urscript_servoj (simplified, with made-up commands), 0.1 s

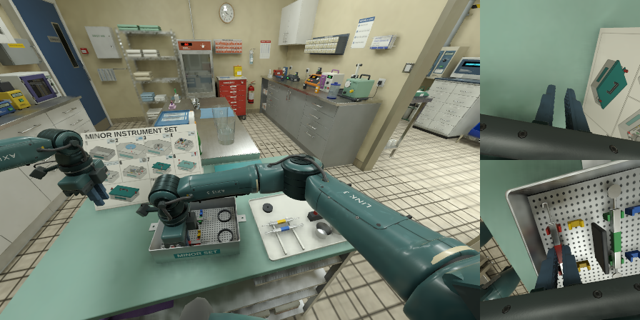R joints 79 1 -94 84 -101 86 1, 403 82 50, 1 -1 -100, 99 -11 1, 9. L joints 103 44 -115 71 -76 78 107, 561 337 124, 1 0 -100, 99 -11 1, 16. Torso joints 430. Base. Camera 115 -19 517, 81 -18 -56, -22 -98 0
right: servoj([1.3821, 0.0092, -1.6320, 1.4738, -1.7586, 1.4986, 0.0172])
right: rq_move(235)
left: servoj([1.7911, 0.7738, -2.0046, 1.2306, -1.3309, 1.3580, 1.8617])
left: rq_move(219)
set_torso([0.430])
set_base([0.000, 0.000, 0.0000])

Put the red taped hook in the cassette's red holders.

right: servoj([1.3815, 0.0089, -1.6337, 1.4736, -1.7594, 1.4970, 0.0090])
right: rq_move(212)
